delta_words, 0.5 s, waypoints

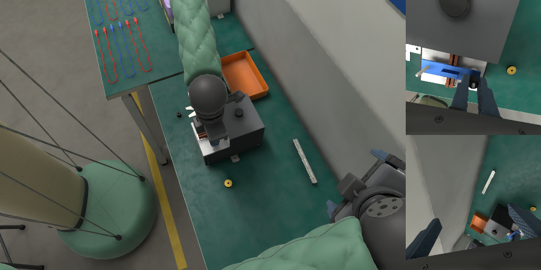R 223 507 160, 18 80 57, -58 56 -60, 110. L -37 714 366, 0 100 0, 33 0 -94, 15. Base. Camera 836, -8 88 46, 100 10 0

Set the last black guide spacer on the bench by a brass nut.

R right 0 L left 1 up 37 near 15 tipaway 0 close 15 B500500500
